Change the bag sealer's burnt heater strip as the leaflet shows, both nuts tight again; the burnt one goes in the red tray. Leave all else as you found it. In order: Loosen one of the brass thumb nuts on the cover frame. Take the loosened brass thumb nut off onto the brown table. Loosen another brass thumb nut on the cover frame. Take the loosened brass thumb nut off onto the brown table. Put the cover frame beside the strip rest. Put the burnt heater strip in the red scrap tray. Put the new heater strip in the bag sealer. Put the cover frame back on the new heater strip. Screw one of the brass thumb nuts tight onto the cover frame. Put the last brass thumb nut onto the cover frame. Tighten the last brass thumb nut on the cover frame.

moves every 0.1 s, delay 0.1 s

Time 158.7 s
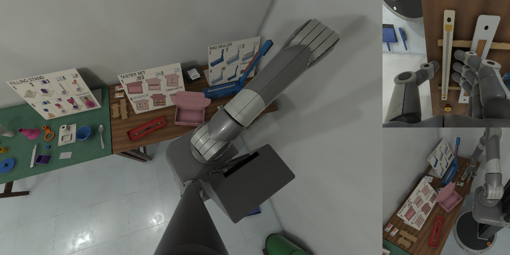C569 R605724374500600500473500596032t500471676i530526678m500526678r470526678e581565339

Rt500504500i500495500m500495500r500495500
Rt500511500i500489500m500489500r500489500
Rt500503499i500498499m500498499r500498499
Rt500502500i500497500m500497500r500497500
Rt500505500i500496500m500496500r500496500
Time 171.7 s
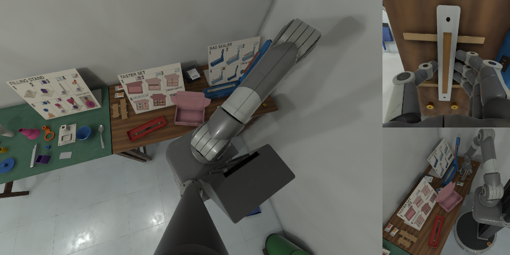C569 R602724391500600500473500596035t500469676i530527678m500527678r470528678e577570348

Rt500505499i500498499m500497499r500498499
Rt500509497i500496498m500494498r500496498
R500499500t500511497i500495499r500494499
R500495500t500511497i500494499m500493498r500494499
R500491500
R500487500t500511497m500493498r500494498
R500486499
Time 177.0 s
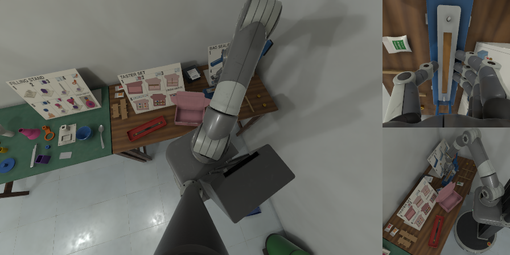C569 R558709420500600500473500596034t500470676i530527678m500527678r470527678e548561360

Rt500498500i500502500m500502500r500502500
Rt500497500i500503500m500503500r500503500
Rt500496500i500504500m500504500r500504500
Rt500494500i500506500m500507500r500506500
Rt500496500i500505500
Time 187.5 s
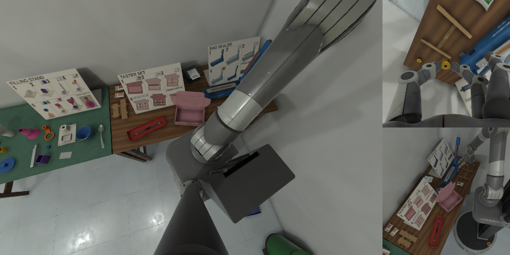C569 R599687393514598516422500563020t500476675i530594676m500519678r470595676e562541328

R462509525500496501500t500503499i500503499m500495498r500503499
R472507532t500503499i500506497r500507497
R484505541i500508496m500495498r500509496
R493504546i500508496r500508496e502519524
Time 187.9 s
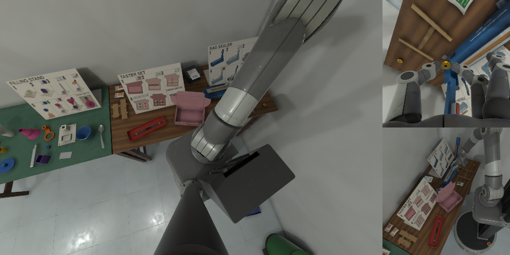C569 R586690405512598517420500560021t500476676i530598674m500520678r470599674e558543336

R499505547m500494498
R502509543r500502499
R501516531t500504499i500499500m500493498
R500522517t500505498i500497501m500491497r500497501
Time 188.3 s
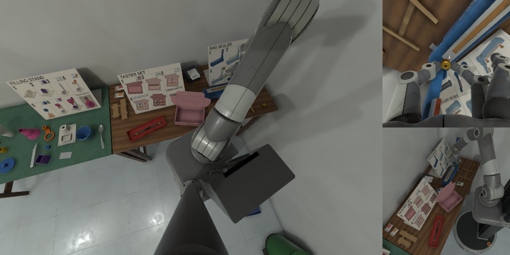C569 R586695426512598516420500560021t500476676i530604671m500520678r470605671e560555349

R500519506t500506498i500495503m500490496r500495502
R500512501t500507498i500494503m500489496r500494503
R501505499i500494503m500488496r500494503
Rt500505498i500495502m500492497r500495503
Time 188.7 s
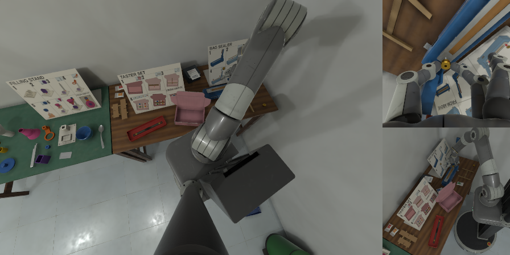C569 R586701427512598517420500560020t500476676i530598675m500519677r470599674e560560353

R500500500t500503499i500500501m500494498r500499501
Ri500503499r500503499
Rt500504499i500504498r500504498
R500502500t500505499
R500504499i500501499m500493498r500501499
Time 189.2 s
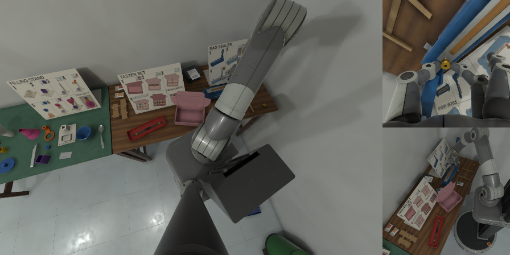C569 R586701427512598517420500560021t500475676i530599674m500519677r470600674e560560353

R500505500500499499500r500499500
R500505500
R499505500500500500500t500504499m500494498r500501500
Ri500502499r500502499
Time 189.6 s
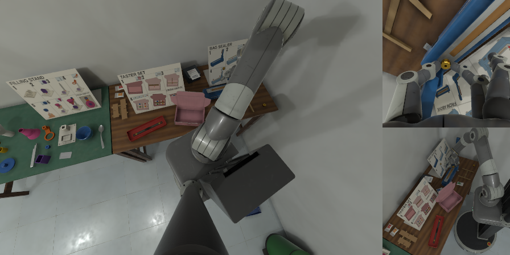C569 R586704427513598517419500559021t500476676i530600674m500520678r470599674e560561354

Ri500503499r500503498
Rm500493498
Rt500505498i500499500m500492497r500501500
R500501500500506500500t500503499i500498501m500495498r500499501
R500502499500525500500t500501500i500499500m500499500r500499501
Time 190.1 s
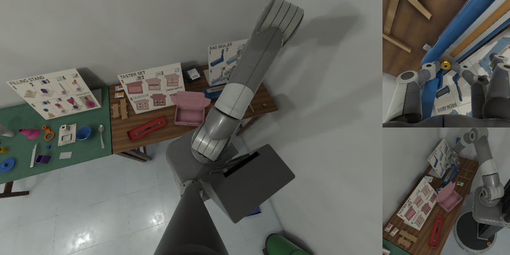C569 R586704427513598517419500559021t500476676i530602673m500520678r470602672e560561354

R499501499500542500500i500501500r500499500
R499501500499551500500i500523485m500500501r500523484
R500501501499555500500t500504498i500521486m500494498r500521486
R501500502500556499500t500507498i500508494m500488496r500509494
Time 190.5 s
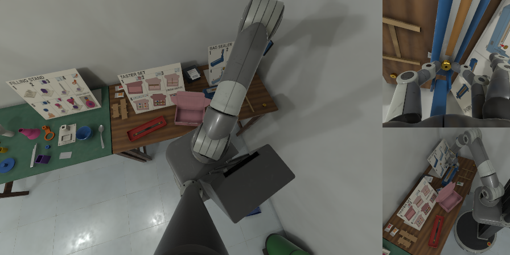C569 R586704427520598505474500597023t500476676i530613666m500522679r470614666e545564363

R500500502500553499500t500507498i500494504r500494504
R500499501500533499500t500504499i500495503m500492497r500495503
R500499500500508500500t500499500i500504497m500499499r500504497
R500499499500479500500t500496500i500510493m500504500r500510492
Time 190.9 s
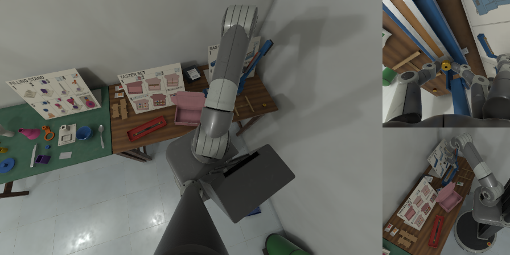C569 R586704427520598493536500593021t500477676i530614665m500521678r470614665e539569368

R500499498500456500500t500496500m500505500r500509493e517484486
R499500498500446500500t500496500i500506495
R500500498500444500500t500502500i500502498m500497500r500502498
R500500498500446500500i500500499m500495499
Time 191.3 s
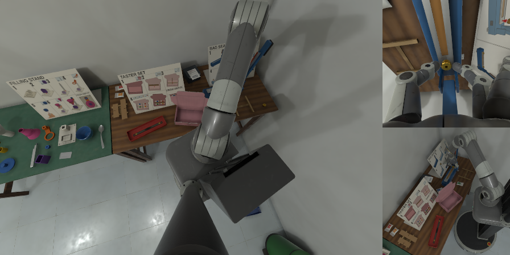C569 R586704427520598506470500595030t500473676i530624658m500526678r470624657e548563361

R501500498500449500500t500502500i500501499m500498500
R501499499500465501500t500502499i500501500m500497499
Rt500506498i500496503m500490497r500495504
R499501501500514501500t500510497i500493506m500483494r500493506
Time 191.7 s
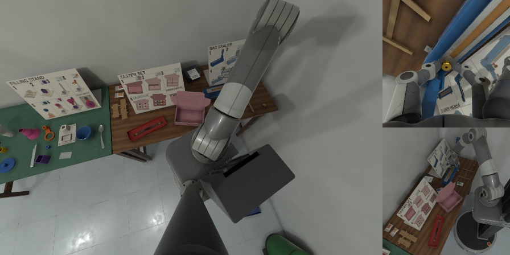C569 R586704427513598516419501559024t500475675i530626656m500523678r470624657e559561354

R499500501500538500500t500510497i500489509m500483494r500492506
R499500501500550499500t500510497i500493505r500492506
R500500502500554499500t500510497i500495503r500492506
R500499502500556500500i500498501r500492505e472515520
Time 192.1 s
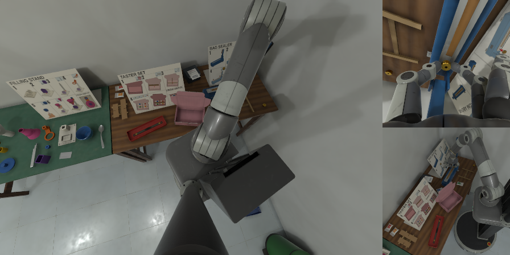C569 R586704427520598507466500594020t500477675i530609669m500520677r470615665e545564363

R501500502500556500500i500501499r500492505
R501500501500543499500i500503498r500492505
R500499500500519499500r500492505
Rr500492504
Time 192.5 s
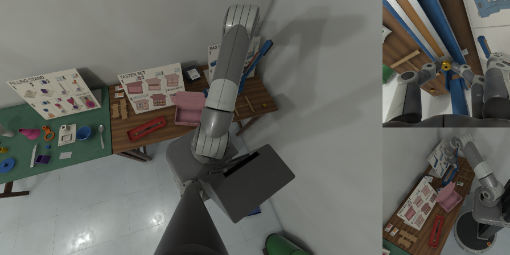C569 R586704427519598493536500593020t500477675i530604673m500520677r470605671e539570368

Rr500492504
hold
Rt500505499i500502499m500492498r500499501
Rt500499500i500501500m500499500r500504498
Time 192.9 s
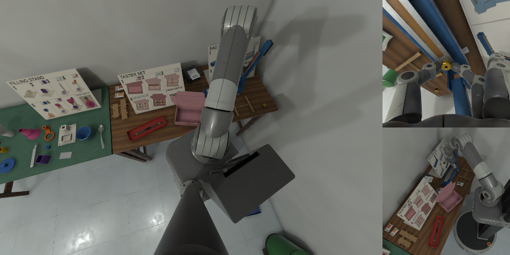C569 R586704428520598493536500593020t500477675i530604673m500521677r470597675e539570368

R501500499500487500500t500498500m500501500
R501500498500464500500t500497500i500499500m500502500
R500500497500449500500
R499500498500445500500i500502499r500502499
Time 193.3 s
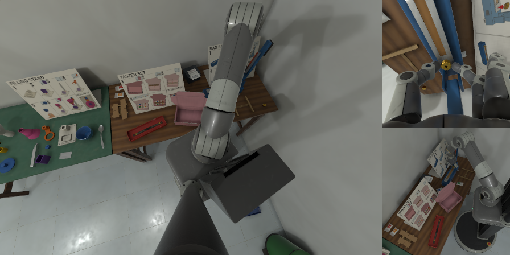C569 R586704427521598502489500599026t500474676i530600675m500523678r470601673e543565364

R499500498500446500500t500501500i500524482m500498500r500524484
R500500498500448501500t500505499i500523483m500492498r500520487
R501499499500457501500t500509497i500513490m500486495r500507495
R502499499500478500500t500511497i500501499m500483494
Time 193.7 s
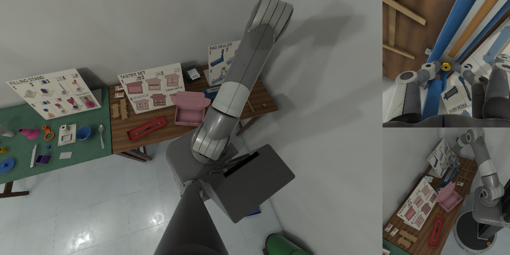C569 R585704427513598516422501563022t500476675i530616665m500521678r470618663e558561355

R501500500500503500500t500509497i500496503r500494504
R500500501500529500500t500509497i500497502m500483494r500498501
R499500502500547500500i500498501r500499500
R500500502500555500500t500509497i500499500e466509521
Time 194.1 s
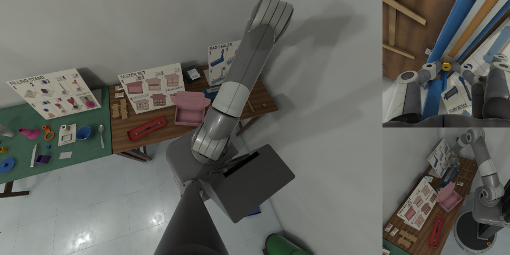C569 R586704427518598510449500586020t500477675i530607671m500521677r470605672e550562360

R500499502500556499500i500501499
R501499502500557499500
R501500502500551499500t500506498i500503498m500488496r500504498
R501500500500529500500t500502499i500502499m500497499r500502499
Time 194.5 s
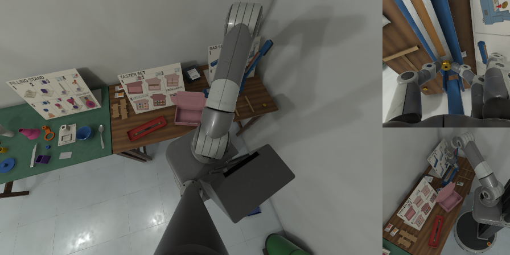C569 R586704427520598493531500595020t500477675i530603673m500521677r470603673e539569368

R501499499500503500500t500499500i500501499m500501500r500501500
R501499498500473500500t500498500i500502499m500502500
R500500498500451500500t500498500m500502500
R499500498500444500500i500499501
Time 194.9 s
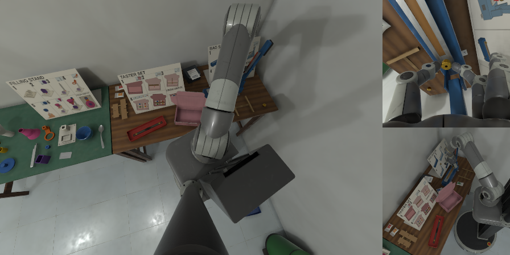C569 R586704427521598500499500600025t500475675i530605672m500523678r470603673e542566365

R499500498500444500500i500520485r500520485
R500500498500446500500t500503499i500519485m500493498r500519486
R501500498500450501500t500508498i500512491m500486496r500508494
R501499499500469501500t500511497i500497502m500483494r500495504
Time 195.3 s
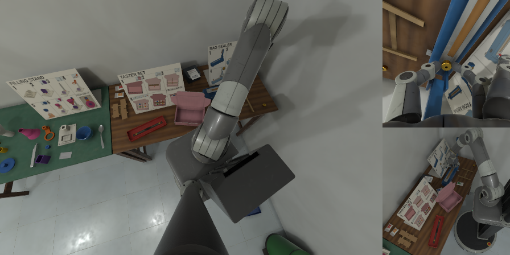C569 R586704427514598515425501566022t500476675i530621660m500521677r470619662e557561356

R501500500501492500500i500492506r500492506
R499500501500519500500t500509497i500492506m500483494r500492506
R499500501500542501500i500492505r500492505
R500500502500552500500i500492505r500493505e466508521
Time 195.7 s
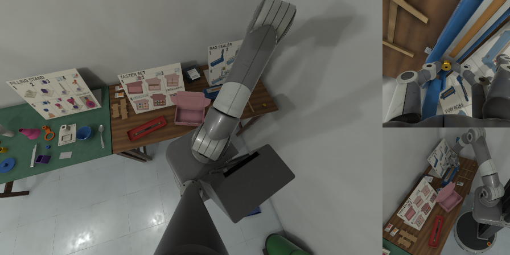C569 R586704427517598512442500582020t500477675i530612667m500521677r470609669e552562359

R500500502500556499500i500492505r500494503
R501500502500557499500i500492505r500496502
R501500502500556499500t500508498i500493504m500485495r500499500
R501500501500538500500t500504499i500499500m500493498r500502499
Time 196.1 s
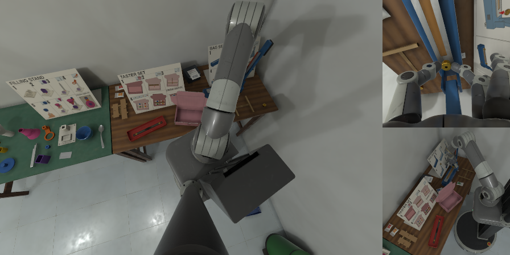C569 R586704427520598495526500597020t500477675i530602673m500521677r470603672e540568367

R501499500500514500500t500499500i500505497m500501500
R501500499500485500500t500499500m500502500
R501500498500458500500t500498500m500502500r500501500
R500500497500445500500
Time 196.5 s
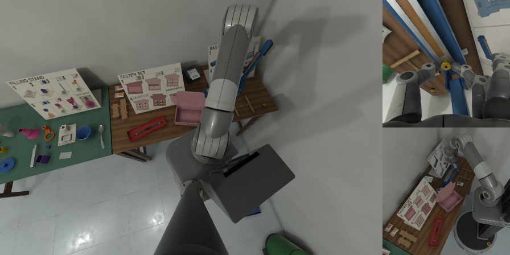C569 R586704427520598496519500598024t500475675i530606671m500523677r470606671e539569368

R499500497500443500500t500500501i500514490m500500501r500509494
R499500498500445500500t500502500i500517487m500496499r500517486
R500500499500447500500t500506498i500509493m500489496r500513490
R501499499500461501500t500511497i500494504m500483494r500503497
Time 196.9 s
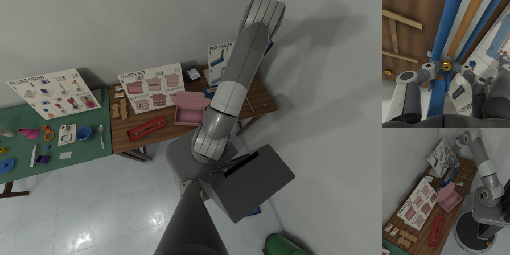C569 R586704427516598514430501571022t500476675i530620660m500521677r470617663e555561357

R501499499500482501500t500511497i500492506r500496503
R500500500500508500500t500510497i500492506m500485495r500493505
R499500501501534500500i500492505m500484495r500496503
R499500502500549500500i500492505r500498501
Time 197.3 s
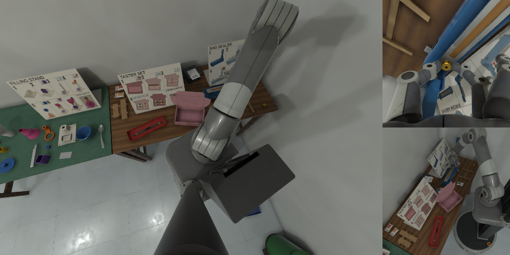C569 R586704427516598514436500577020t500478675i530610668m500521677r470608670e554561358

R500500502500555500500i500492505e466511522
R500500502500557499500t500508497i500492505m500486495
R501499502500557499500i500491504r500502498
R501499502500547499500t500507498i500493503m500487496
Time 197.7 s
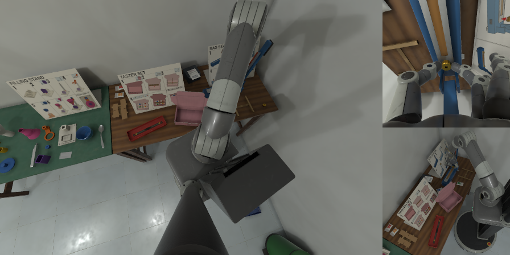C569 R586704427520598497518500598020t500477675i530600674m500521677r470603673e540567367

R501500501500524500500i500495502m500488496
R501500500500506500500
Rt500507498m500490497
Rt500506498
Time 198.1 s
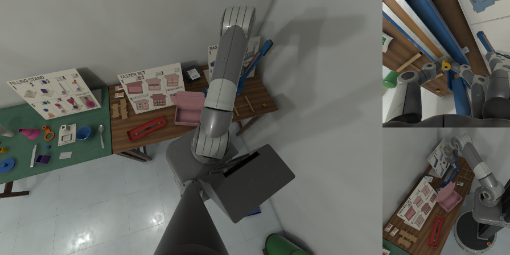C569 R586704428519598492539500592020t500477676i530595676m500521677r470602674e538570369

Rt500504499m500494498r500504498
Rt500501500m500499500r500501500
R501500499500490500500t500499500m500501500
R501500498500468500500t500497500m500502500
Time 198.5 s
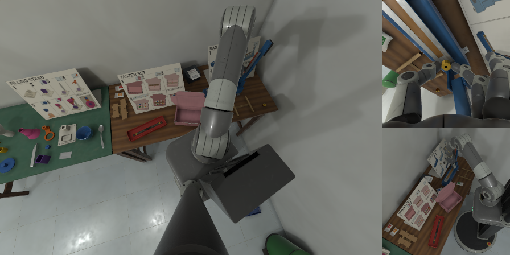C569 R586704427520598493533500594022t500476676i530595676m500522678r470602674e538569368

R501500497500450500500m500503500
R499500497500444500500
R499500498499444500500t500502499i500529481m500497499r500524482
R500500499500446501500t500507498i500525485m500490497r500522484
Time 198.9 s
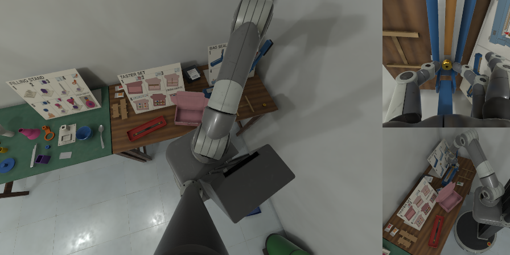C569 R586704427520598508463500593027t500474676i530596675m500524678r470601675e545563363

R501499499500453501500t500511497i500512493m500483495r500514490
R501499499500474500500t500511496i500493505m500484494r500499500
R500500499500498500500t500510497i500492506m500483494r500494505
R499500500500523501500i500492505r500493505
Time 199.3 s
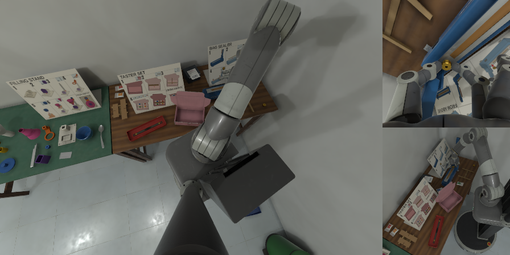C569 R586704427514598516421501561020t500478675i530611667m500521677r470614666e558561355

R499499501500542500500i500492505r500492505
R499500501500552500500i500492505r500493504e465507521
R499500502500556499500i500492505r500493504
R501499502500557499500t500509497i500492504m500484494r500493504
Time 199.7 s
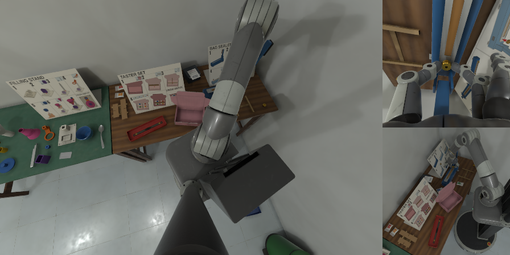C569 R586705427520598506474500596020t500478675i530603672m500521677r470606671e548563361

R501499502500555499500t500507498i500496502m500487496
R501499501500536500500t500503499i500501499m500495498r500499500
R501499500500511500500t500499500i500505498m500501500r500504497
R501500499500482500500t500499500m500502500r500505497
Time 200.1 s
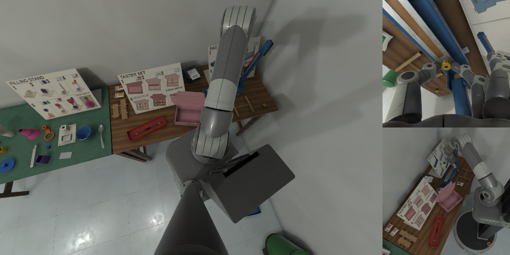C569 R586705427519598492538500592022t500477675i530600674m500522677r470602673e538570369

R500500498500456500500t500498500m500502500
R499500498500445500500
R500500498500444500500t500501500i500519486r500519486
R500500498500446500500t500505499m500493498r500516489
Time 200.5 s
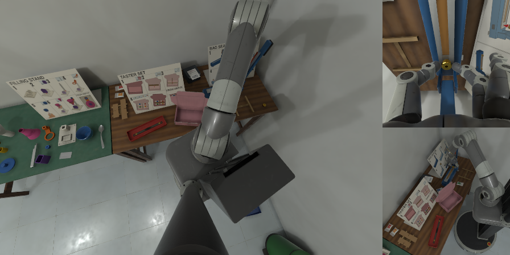C569 R586705427520598507463501593025t500475676i530607671m500524678r470610668e547563362

R500500498500448501500t500509497i500508494m500486495r500505496
R501499499500462501500t500511496i500492505m500483494r500492506
R501499499501483500500i500492506m500485495r500492506
R500500500501509500500i500492505r500492505
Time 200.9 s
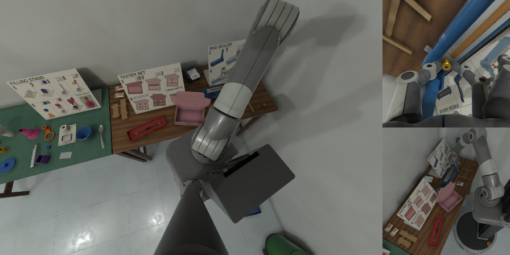C569 R586705427513598517419501559020t500478675i530611667m500521677r470613666e558561355

R499499501500534500500t500509497i500492505m500484495r500492505e477502514
R499499502500549500500i500492505r500492505
R500500502500555500500i500492505r500492505
R500499502500557500500i500491504r500492505
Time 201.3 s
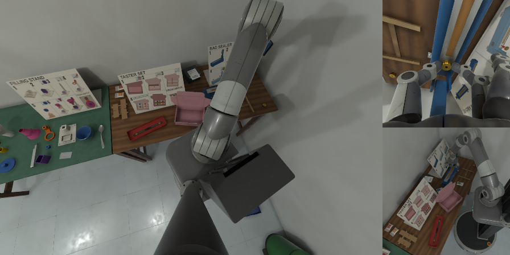C569 R586705427520598506473500596020t500478675i530603672m500521677r470604672e546564362

R501499502500557499500
R501499502500547499500t500506498i500498501m500491497r500498501
R501499501500524500500t500501500i500505498m500498500r500503498
R501500499500497500500t500499500m500502500r500504497
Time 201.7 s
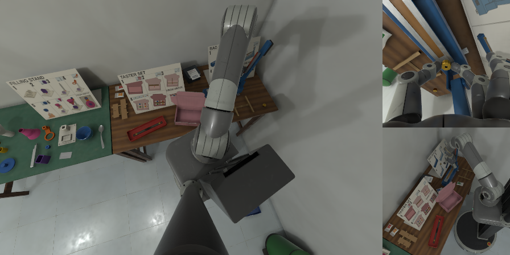C569 R586705427519598492538500592021t500477675i530599674m500521677r470599675e539570368

R501500498499468500500t500498500m500503500
R500500498499449500500r500502499
R499500498500443500500
R500500497501444500500i500523484m500499500r500522485
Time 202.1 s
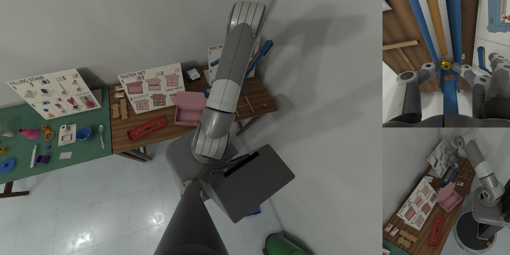C569 R586705427520598505473501596025t500475675i530601673m500524677r470603672e545564363

R500500498500447501500t500505499i500520487m500492498r500518488
R500499498500454501500t500509497i500508495m500486495r500506496
R501499499501473500500t500511496i500493505m500484494
R500500500500495500500i500492506r500493506
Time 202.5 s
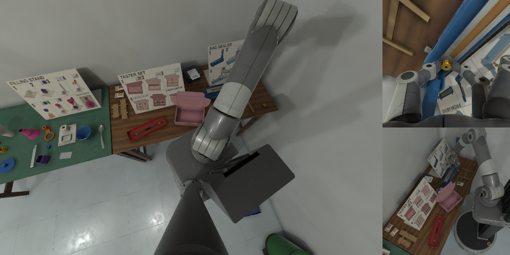C569 R586705427513598517420500560020t500478675i530616664m500521677r470616664e558561355

R499500500500521501500t500509497i500492505m500484494r500492506
R499500501500543501500i500492505m500484495
R499499502500553500500i500492505r500496503
R500499502500556499500i500492505
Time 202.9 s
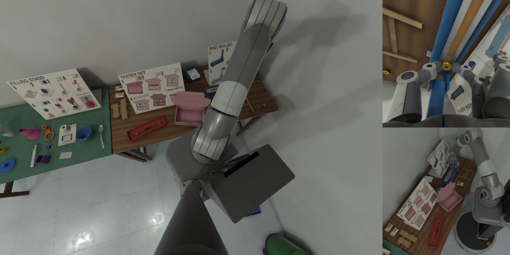C569 R586705427519598508463500593020t500478675i530606671m500521677r470608670e548563361

R500499502500557499500i500492504e472517520
R501500502500556499500
R501500501500537499500
R501499500499513500500i500496502r500499500
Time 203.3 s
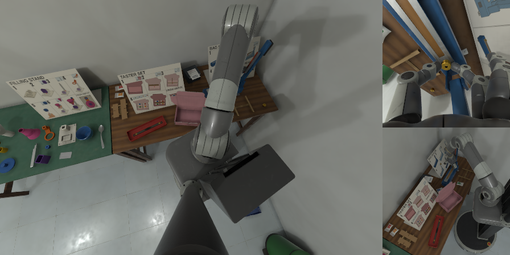C569 R586705427520598492538500593020t500477675i530598675m500520677r470609670e538570369

hold
Rm500486495
Rt500508498m500488496r500497502
Rt500503499i500501500m500495498r500499501
R501499499500497500500t500499500i500501499m500501500r500500501
